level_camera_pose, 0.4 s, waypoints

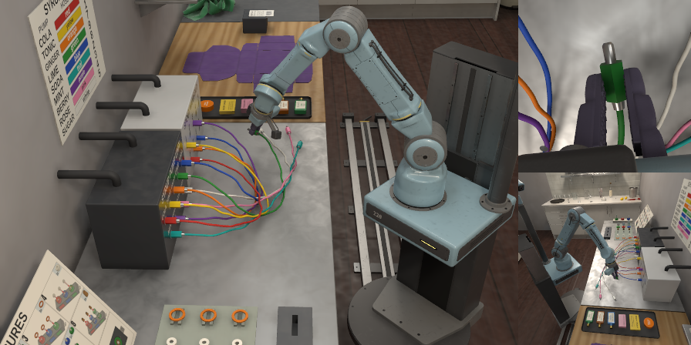R -53 1039 1685, -31 91 29, 66 -1 75, 14. Base. Camera 1128, -2 58 81, 100 3 0
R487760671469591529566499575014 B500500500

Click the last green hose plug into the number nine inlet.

R468762680459591510523500597000
